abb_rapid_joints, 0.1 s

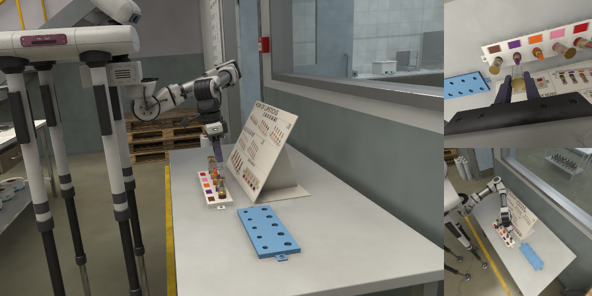R joints -10 106 85 128 80 87 61, 473 -308 135, 12 1 -99, 0 100 1, 25. Torso joints 651. Base. Camera 322 -1392 459, 14 95 -26, 98 -17 -7
MoveAbsJ [-9.7,106.3,85.1,127.9,79.9,87.3,61.5], vmax, fine, tool0;
g_MoveTo 25.3;
Set_torso [650.9];
Set_base [0.0,0.0,0.0];

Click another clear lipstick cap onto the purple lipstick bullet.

MoveAbsJ [-9.3,105.9,86.1,128.1,80.9,86.6,61.0], vmax, fine, tool0;
g_MoveTo 0.2;
Set_base [-0.2,-0.2,0.0];
